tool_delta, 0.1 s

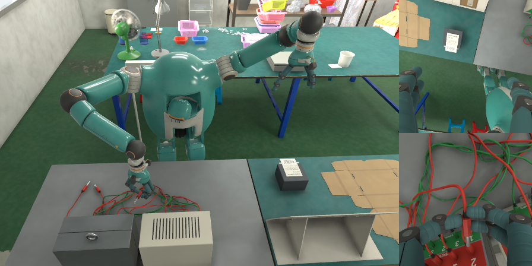R -223 924 683, -3 100 -9, 94 -1 -35, 5, tips 0 -12 128, 12 8 130, -12 13 130. L 367 531 901, 0 100 0, -98 0 -21, 126, tips 0 75 145, 12 -74 147, -12 -74 147. Base. Camera 1052, 1 65 76, 100 -2 0

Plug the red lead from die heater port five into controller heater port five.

R493551501496499463495t500523483i500481487m500479487 L500500500 B500500500
